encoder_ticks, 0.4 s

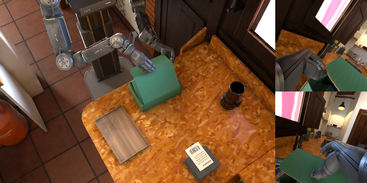R joints 39 13 -62 113 -4 -66 77, 503 110 202, 33 51 -79, 91 4 41, 56, tips 13 5 104, 18 74 105, 4 75 105, -10 74 102, -23 75 91. L joints -16 11 -11 122 -47 -42 135, 495 220 135, 91 -34 -25, -35 -94 -1, 6, tips 12 -29 105, 18 -48 106, 3 -47 105, -10 -47 102, -23 -49 91. Torso joints 865. Base. Camera 1149 -221 1307, -43 17 -89, 44 90 -5
2489,2200,1340,3330,2004,1293,2925,56,13,5,104,18,74,105,4,75,105,-10,74,102,-23,75,91,1871,2176,1920,3431,1515,1576,3582,6,12,-29,105,18,-48,106,3,-47,105,-10,-47,102,-23,-49,91,865,0,0,2048

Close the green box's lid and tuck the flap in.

2498,2197,1340,3280,2073,1300,2930,49,13,14,104,18,70,105,4,73,105,-10,70,102,-23,72,91,1756,2271,1998,3553,1597,1570,3594,20,12,-23,105,18,-56,105,3,-56,105,-10,-56,102,-23,-57,91,865,0,0,2048
